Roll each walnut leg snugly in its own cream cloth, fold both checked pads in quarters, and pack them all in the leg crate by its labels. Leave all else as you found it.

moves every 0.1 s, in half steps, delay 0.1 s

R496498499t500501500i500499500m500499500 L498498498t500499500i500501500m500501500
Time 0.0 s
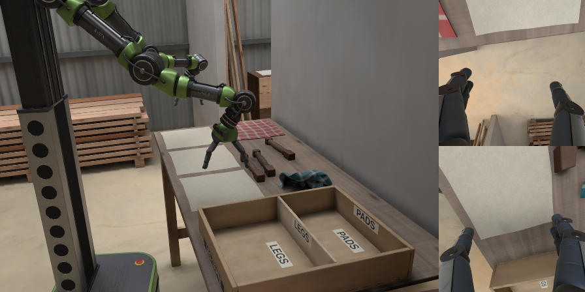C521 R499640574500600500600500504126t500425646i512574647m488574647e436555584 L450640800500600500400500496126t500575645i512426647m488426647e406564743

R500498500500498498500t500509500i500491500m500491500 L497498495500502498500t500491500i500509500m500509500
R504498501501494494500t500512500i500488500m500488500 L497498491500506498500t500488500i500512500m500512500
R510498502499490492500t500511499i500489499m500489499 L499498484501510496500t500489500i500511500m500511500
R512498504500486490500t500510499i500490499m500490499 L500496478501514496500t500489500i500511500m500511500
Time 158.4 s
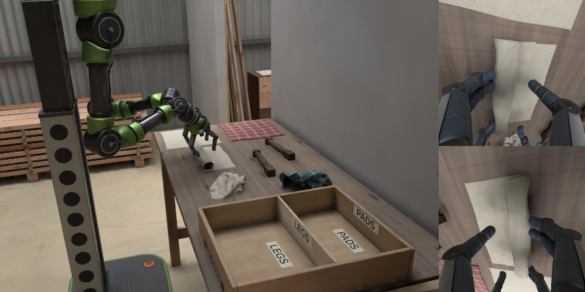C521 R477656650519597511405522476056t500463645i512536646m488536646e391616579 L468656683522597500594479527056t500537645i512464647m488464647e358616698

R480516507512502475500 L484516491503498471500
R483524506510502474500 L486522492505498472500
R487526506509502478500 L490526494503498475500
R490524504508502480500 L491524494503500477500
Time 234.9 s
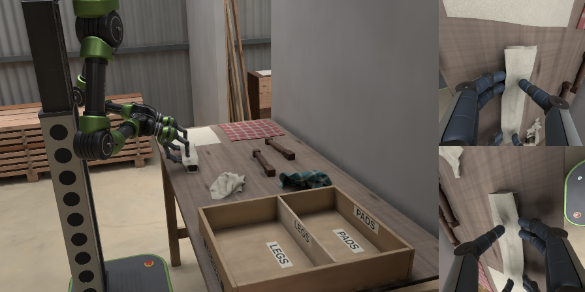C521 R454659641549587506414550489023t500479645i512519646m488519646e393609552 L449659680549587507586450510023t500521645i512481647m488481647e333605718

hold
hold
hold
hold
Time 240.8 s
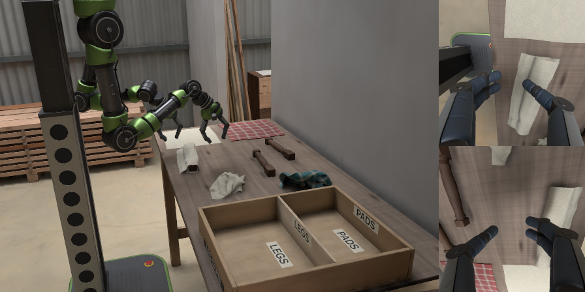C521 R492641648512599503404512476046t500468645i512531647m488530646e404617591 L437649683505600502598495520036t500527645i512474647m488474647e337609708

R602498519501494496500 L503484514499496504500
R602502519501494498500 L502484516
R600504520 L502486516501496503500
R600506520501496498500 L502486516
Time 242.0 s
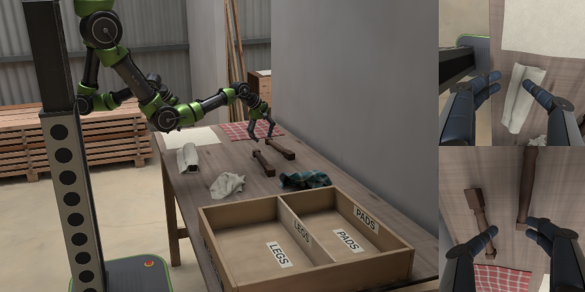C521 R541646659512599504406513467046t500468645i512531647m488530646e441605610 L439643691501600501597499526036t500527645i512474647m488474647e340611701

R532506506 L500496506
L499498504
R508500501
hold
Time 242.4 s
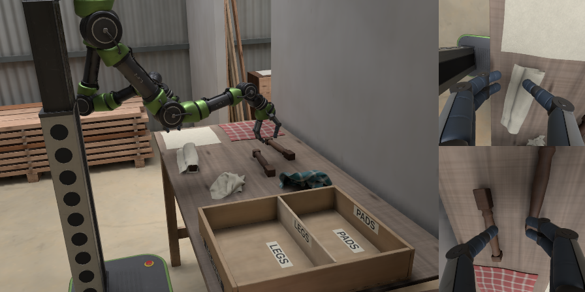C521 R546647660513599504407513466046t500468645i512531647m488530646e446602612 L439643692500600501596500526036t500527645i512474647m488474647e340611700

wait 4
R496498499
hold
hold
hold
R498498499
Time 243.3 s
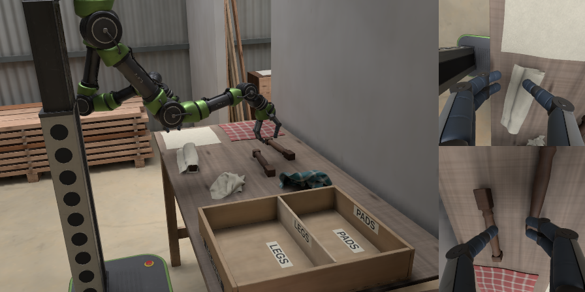C521 R546647660513599504407514466046t500468645i512531647m488530646e446602612 L439643692500600501596500526036t500527645i512474647m488474647e340611700

B506507501
B515519502
B523530502
R503502514 B525533502
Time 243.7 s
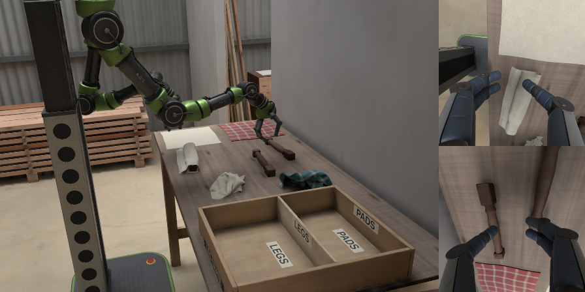C521 R548646665513599505407514466046t500468645i512531647m488530646e448601616 L441642697500600501596499527036t500527645i512474647m488474647e342611704

B520527502
B511514501
hold
hold
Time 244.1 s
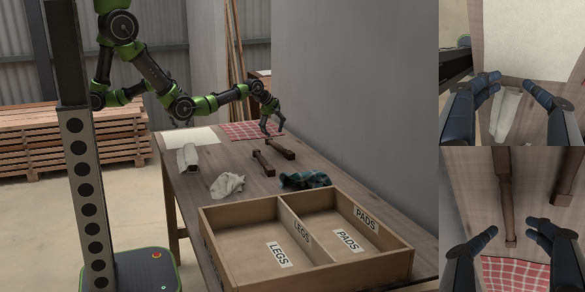C521 R554647682513599503407513465046t500468645i512531647m488530646e454602630 L447644713500600499596501527036t500527645i512474647m488474647e347611717

hold
hold
hold
hold
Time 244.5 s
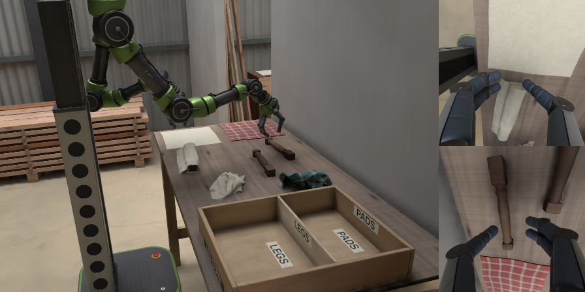C521 R553646677513599505407514466046t500468645i512531647m488530646e453602629 L445642708500600501596500527036t500527645i512474647m488474647e346611716

hold
hold
hold
hold
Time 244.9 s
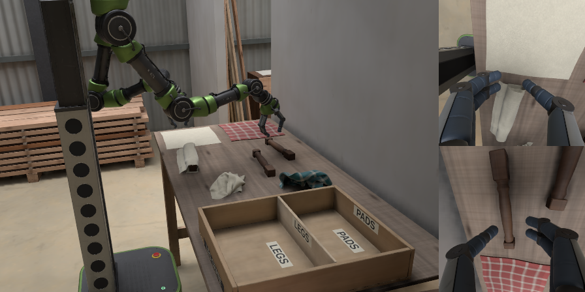C521 R553647679513599504407514466046t500468645i512531647m488530646e453602629 L446643710500600500596500527036t500527645i512474647m488474647e347611717

hold
hold
R502502501
R506506500
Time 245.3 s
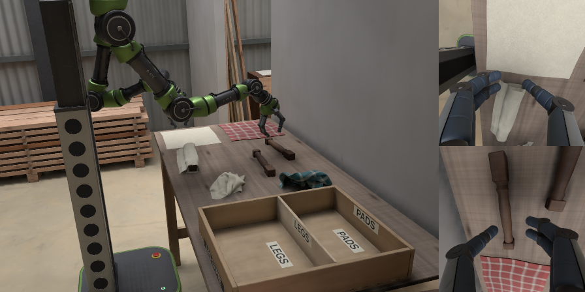C521 R553647678513599505407514466046t500468645i512531647m488530646e453601629 L446643709500600501596500527036t500527645i512474647m488474647e347611716

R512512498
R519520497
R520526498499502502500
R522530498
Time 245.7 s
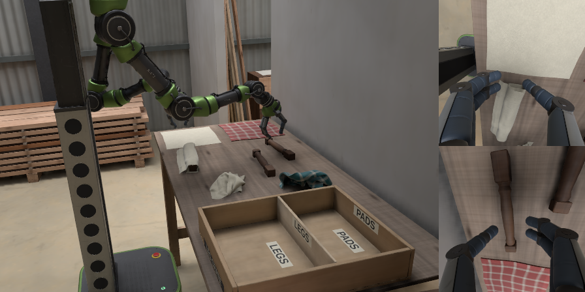C521 R556649678513599505407514466046t500468645i512531647m488530646e455600630 L446643709500600501596500527036t500527645i512474647m488474647e347611716

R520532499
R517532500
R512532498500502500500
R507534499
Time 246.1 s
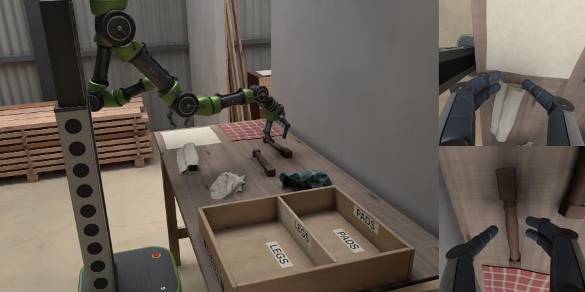C521 R559655678512599504407512466046t500468645i512531647m488530646e459598631 L446643710500600501596500527036t500527645i512474647m488474647e347611716

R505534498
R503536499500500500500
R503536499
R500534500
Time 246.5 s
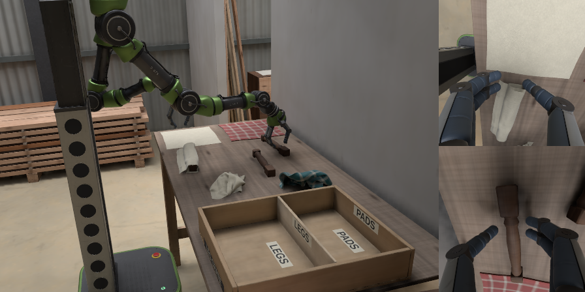C521 R560661678511599504406512467046t500468645i512531647m488530646e460596632 L446643709500600501596500527036t500527645i512474647m488474647e347611716

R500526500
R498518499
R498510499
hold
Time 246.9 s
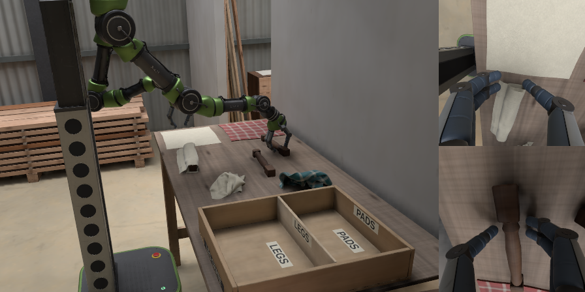C521 R561666678511599504406512467046t500468645i512531647m488530646e462595632 L446643710500600501596500527036t500527645i512474647m488474647e347611716

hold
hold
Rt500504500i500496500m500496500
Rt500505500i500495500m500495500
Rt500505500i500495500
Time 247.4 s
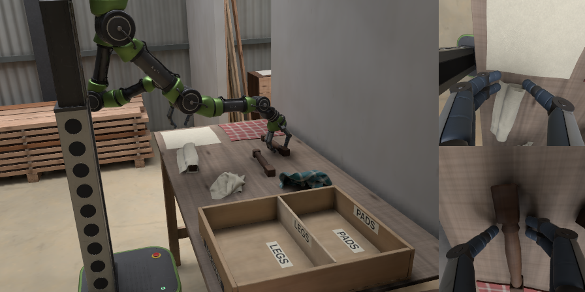C521 R561666678512599504406512467042t500470645i512529647m488529646e462595632 L446643710500600501596500527036t500527645i512474647m488474647e347611716

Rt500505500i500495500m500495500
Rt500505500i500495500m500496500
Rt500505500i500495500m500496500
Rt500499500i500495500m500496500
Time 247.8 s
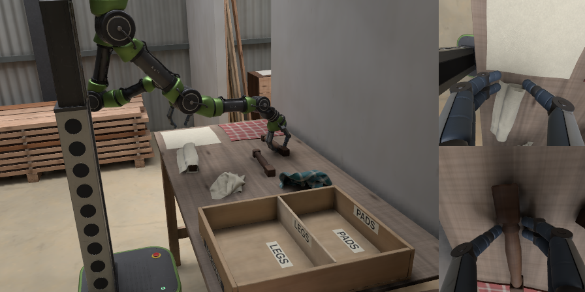C521 R561666678512599504406512467031t500476646i512523647m488523646e462595632 L446643710500600501596500527036t500527645i512474647m488474647e347611716

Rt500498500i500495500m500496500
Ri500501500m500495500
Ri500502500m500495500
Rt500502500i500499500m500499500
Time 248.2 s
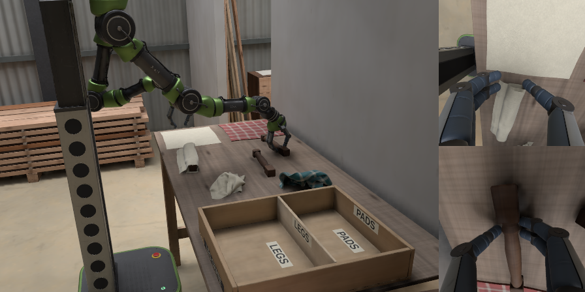C521 R561666678512599504406512467029t500474646i512521647m488520647e462595632 L446643710500600501596500527036t500527645i512474647m488474647e347611716

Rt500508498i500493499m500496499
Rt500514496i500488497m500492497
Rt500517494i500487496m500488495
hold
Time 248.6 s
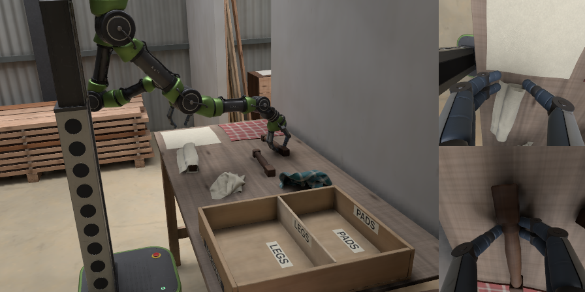C521 R561666678512599504406512467025t500477645i512519647m488519647e462595632 L446643710500600501596500527036t500527645i512474647m488474647e347611716

Ri500487496m500487496
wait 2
R498488499
R496476498
R493460497
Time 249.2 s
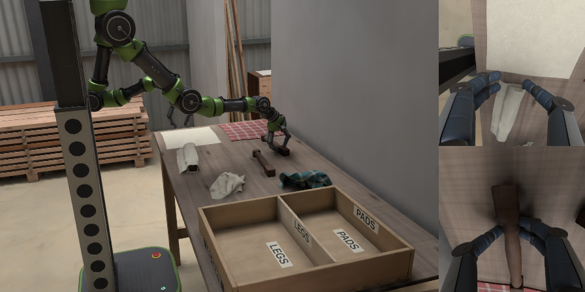C521 R561666678511599504406512467024t500477645i512518647m488519647e462595632 L446643710500600501596500527036t500527645i512474647m488474647e347611716

R484450496
R468440498500502500500
R446436500
R421442502500504500500
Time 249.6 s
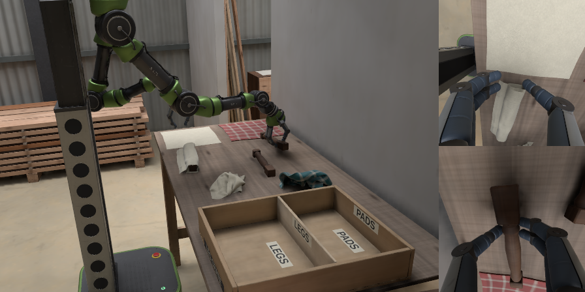C521 R559659678512599504406512467024t500477645i512518647m488519647e459598631 L446643710500600501596500527036t500527645i512474647m488474647e347611716

R404452502
R398468502
R398482502500502500500
R400494502
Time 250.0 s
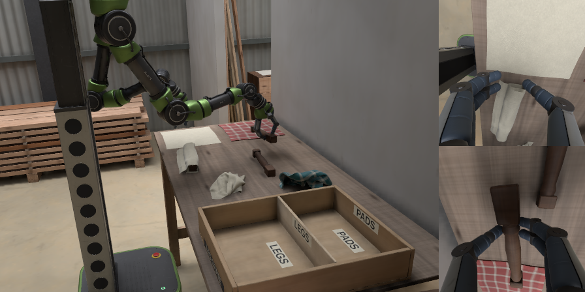C521 R545651678512599503406513469024t500477645i512518647m488519647e447605628 L446643710500600500596500527036t500527645i512474647m488474647e347611716

R400498500499504502500
R399500500
R396500501
R394500500502502501500
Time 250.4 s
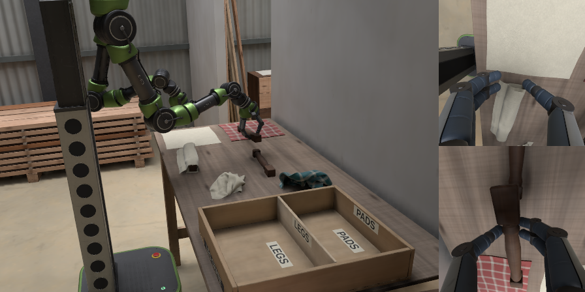C521 R528650679512599503405512470024t500477645i512518647m488519647e434611623 L446643710500600500596500527036t500527645i512474647m488474647e347611716

R394498500
R394500500502502501500
R392500499499502502500
R390502498499504502500t500515495m500486494
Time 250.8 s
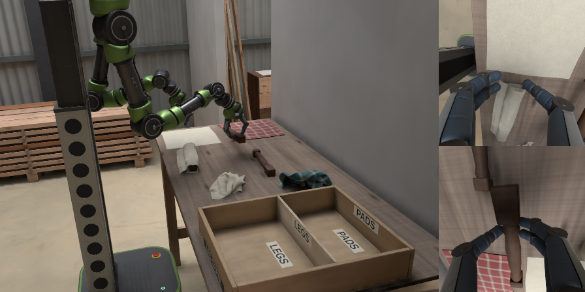C521 R510650679512599504405513471024t500477645i512518647m488519647e422615617 L446643710500600500596500527036t500527645i512474647m488474647e347611716

R390500500
R392502501
R394502500500502500500
R406502498
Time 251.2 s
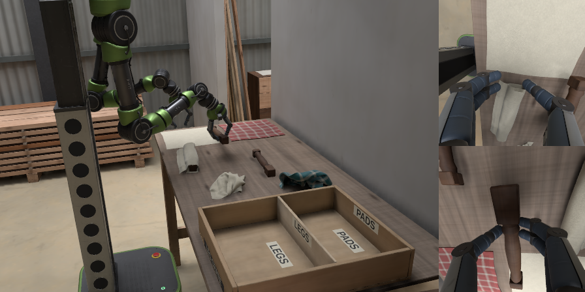C521 R492651679512599503405512473024t500477645i512518647m488519646e412617610 L446643710500600500596500527036t500527645i512474647m488474647e347611716

R421500498
R438500498
R455502499
R472500499502502501500
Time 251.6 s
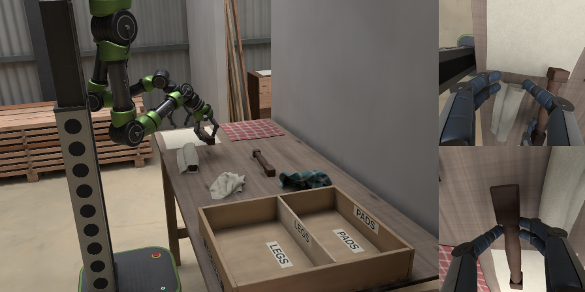C521 R478651679512599503404513474024t500477645i512518647m488519646e407617604 L446643709500600501596500527036t500527645i512474647m488474647e347611716

hold
hold
hold
hold
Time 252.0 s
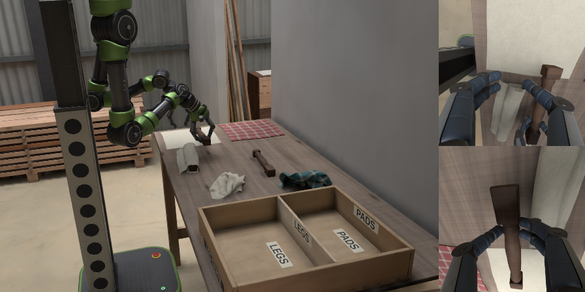C521 R475651679512599503404512474024t500477645i512518647m488519646e406617602 L446643709500600501596500527036t500527645i512474647m488474647e347611716

B500503500
B498511500
B496522500
B495534499
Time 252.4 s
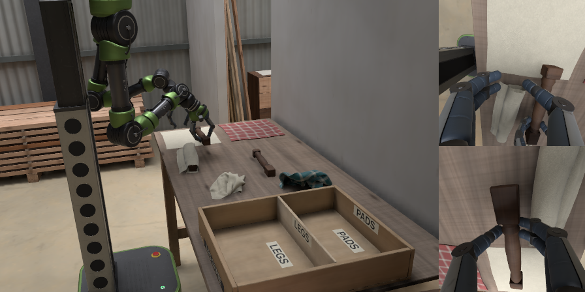C521 R474651681512599503404512475024t500477645i512518647m488519646e405617604 L445643711500600501596500527036t500527645i512474647m488474647e346611718

B494544499
B492552500
B491557500
B491560499
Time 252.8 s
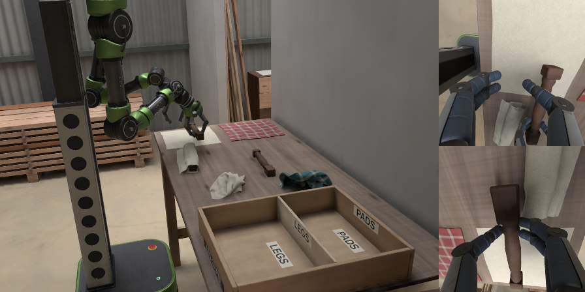C521 R465651701512599503404512475024t500477645i512518647m488519646e398617621 L436643731500600501596500527036t500527645i512474647m488474647e338611735

B492560499
B492558500
B492553500
B493547499
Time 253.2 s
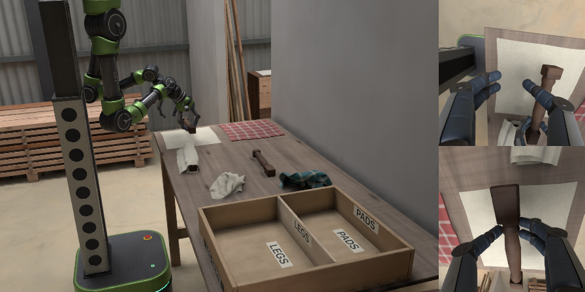C521 R455651725512599503404512475024t500477645i512518647m488519646e387617645 L426643755500600500596500527036t500527645i512474647m488474647e328611760

B494538499
B496528500
B498516500
hold
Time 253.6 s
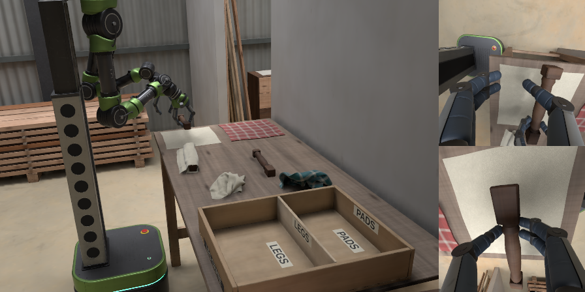C521 R448651740512599503404513475024t500477645i512518647m488519646e380617661 L419643770500600500596500527036t500527645i512474647m488474647e321611776

hold
hold
hold
hold
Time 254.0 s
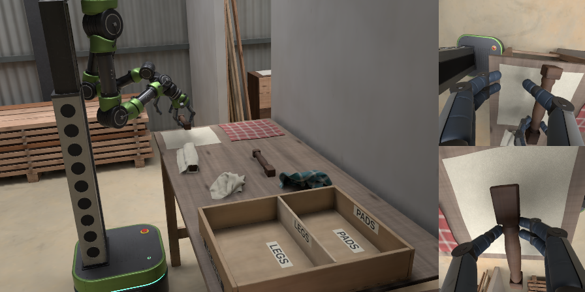C521 R449651738512599503404512475024t500477645i512518647m488519646e379617662 L420643769500600501596500526036t500527645i512474647m488474647e321611777

hold
hold
hold
hold
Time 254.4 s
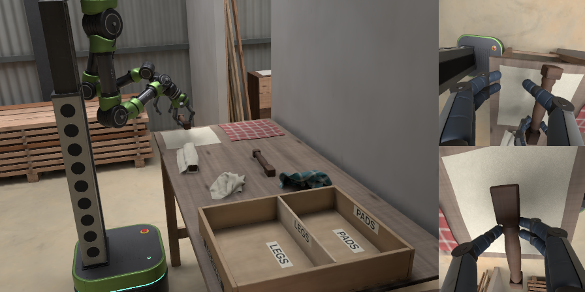C521 R448651740512599503404512475024t500477645i512518647m488519646e379617662 L420643770500600500596500527036t500527645i512474647m488474647e321611777

R499502497
R498508499
R498516499
R496522499
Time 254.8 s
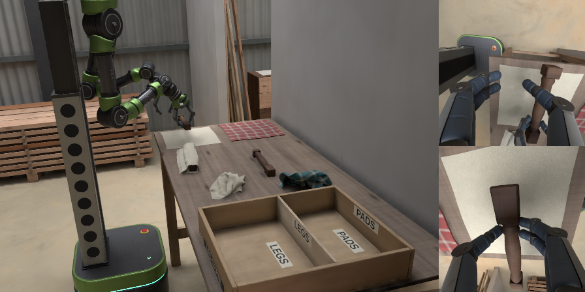C521 R449652739512599503404512475024t500477645i512518647m488519646e379617662 L420643770500600501596500526036t500527645i512474647m488474647e321611777

R496526499
R496526499
R496528499
R496528499
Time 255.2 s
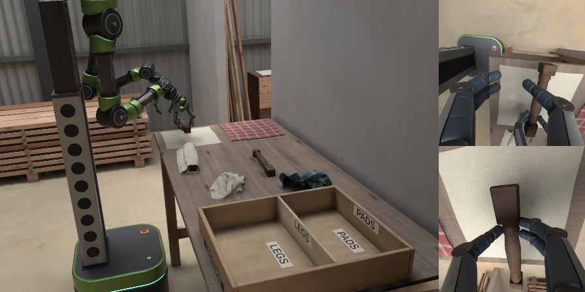C521 R448657739512599503404512475024t500477645i512518647m488519646e379617661 L420643770500600501596500526036t500527645i512474647m488474647e321611777

R496528499502498501500
R496528499
R498528499
R499528497
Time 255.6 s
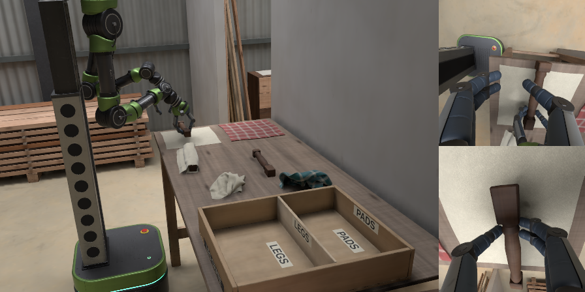C521 R448662739512599503404512474024t500477645i512518647m488519646e378617660 L420643770500600501596500526036t500527645i512474647m488474647e321611777

R499524497
R498516499
R498508499t500514496i500487495
hold
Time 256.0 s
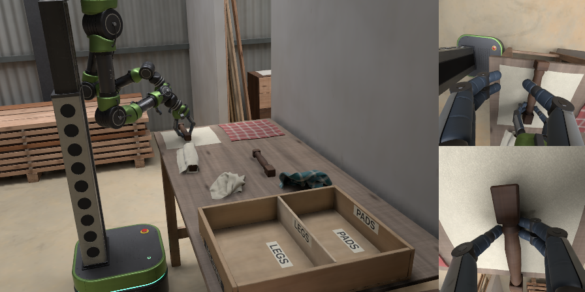C521 R448666739512599504404512474024t500477645i512518647m488518646e378617660 L420643770500600501596500526036t500527645i512474647m488474647e321611777

hold
hold
Rt500512497i500491497m500491497
Rt500504499i500497499m500497499
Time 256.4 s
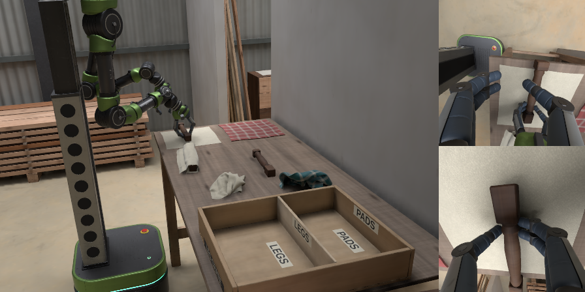C521 R448666739512599504404512474024t500476645i512518646m488518646e378617660 L420643770500600501596500526036t500527645i512474647m488474647e321611777

Rt500499500i500501500m500501500
Rt500498500i500502500m500502500
R498500499t500497500i500503500m500503500
Rt500496500i500504500m500504500
Rt500495500i500509500m500508500
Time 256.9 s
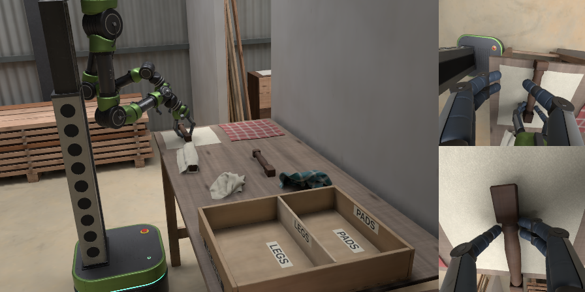C521 R448666739512599504404512474030t500473646i512520646m488520646e378617660 L420643770500600501596500526036t500527645i512474647m488474647e321611777

Rt500498499
Rt500499500
hold
hold
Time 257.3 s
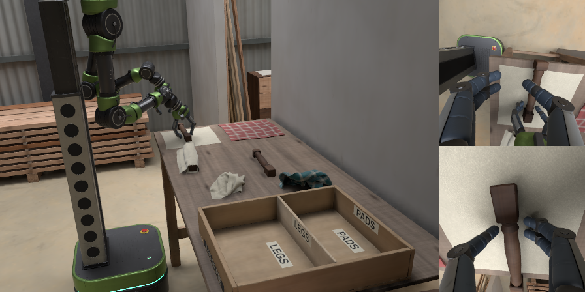C521 R448666739512599504404512474041t500470645i512528646m488528646e378617660 L420643770500600501596500526036t500527645i512474647m488474647e321611777

Rm500501501
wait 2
R498492499t500503500i500498500m500498500 L499502497
R498484499t500507498i500495499m500495499 L499504493
R498474499t500503499i500498500m500497499 L500508489
R498466499t500499500m500500499 L499512487
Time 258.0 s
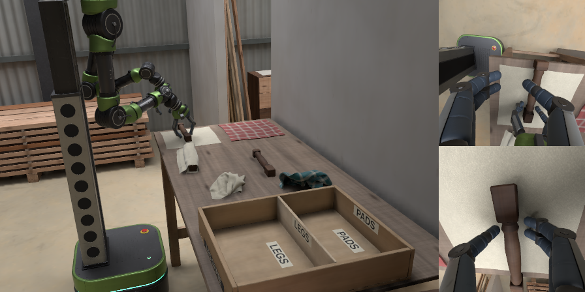C521 R448665739512599504404512474038t500472645i512527646m488527647e378617660 L420643769500600501596500526036t500527645i512474647m488474647e321611777

R498462499i500502501m500502501 L500516483
R499462497 L499520480
R494468489499500502500i500501500m500501500 L500522478
R487474478499500504500 L500524478
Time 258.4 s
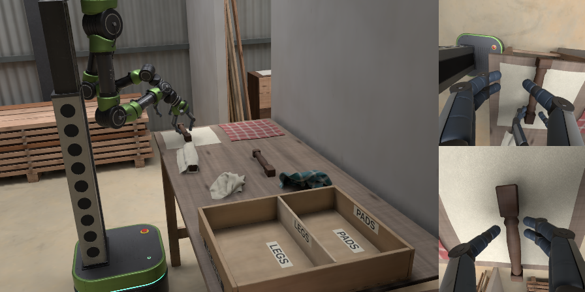C521 R448659739512599504404512474039t500472645i512527647m488528647e378617660 L420646767500600501596500527036t500527645i512474647m488474647e321611779

R478482463498500506500 L502526479
R472486452498500506500 L502526479
R469490449498500506500 L502526479
R469492449498500506500 L502526479
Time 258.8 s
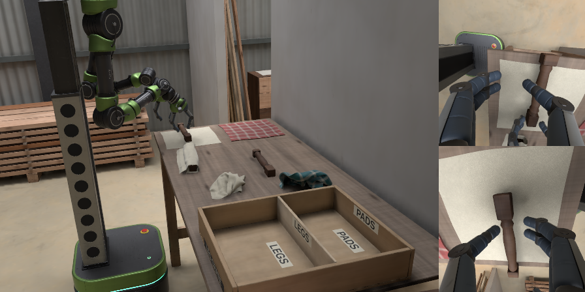C521 R445656734509600503404510474039t500472645i512528647m488528646e376616657 L420650763500600501596500526036t500527645i512474647m488474647e322611781

R470498451498500506500 L504526480
R473504455498500506500 L504526480
R475510455498500506500 L503526482
R477514456498500506500 L503526482
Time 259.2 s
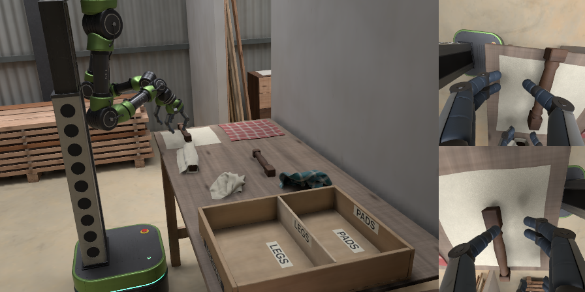C521 R440655726506600502404506474039t500472645i512528647m488528646e371615651 L421655760500600501596500526036t500527645i512474647m488474647e323611782

R476520458498500506500 L503526482
R475524460500500506500 L504526480
R478524463 L503524482
R483522467499500504500 L504520484
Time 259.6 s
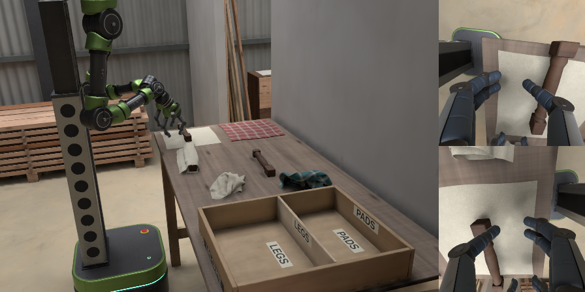C521 R436658719503600501403503474039t500472645i512528647m488528646e366613645 L422659757500600501596500527036t500527645i512474647m488474647e325612783

R486520475499500504500 L503514488
R490516483 L501510492
L500506496
hold
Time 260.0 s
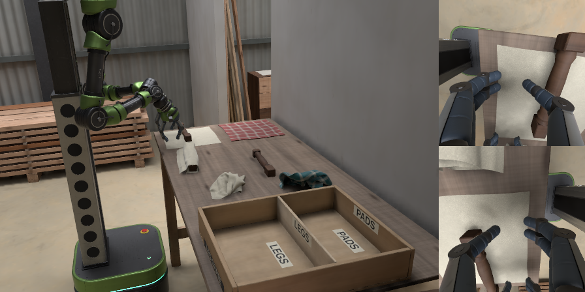C521 R434662714500600500403501474039t500472645i512528647m488528646e363612642 L422662755500600501596500526036t500527645i512474647m488474647e326612783

R499500497
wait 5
R499500502
hold
hold
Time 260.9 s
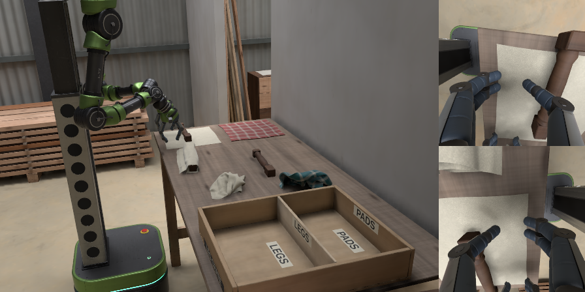C521 R433662714500600500403500474039t500472645i512528647m488528646e362612642 L422662755500600501596500526036t500527645i512474647m488474647e326612783

hold
L503494499t500504500i500496500m500496500
L506488500
L513478499
L518472499
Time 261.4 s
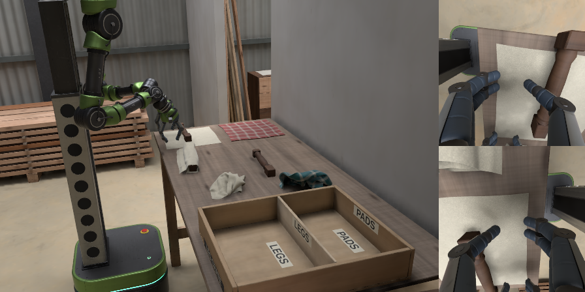C521 R433663714500600500403500474039t500472645i512528647m488528646e363612642 L423662755500600501596500526041t500530645i512472647m488471647e327612783

L527470498
L533470498
L538478496
L543484496
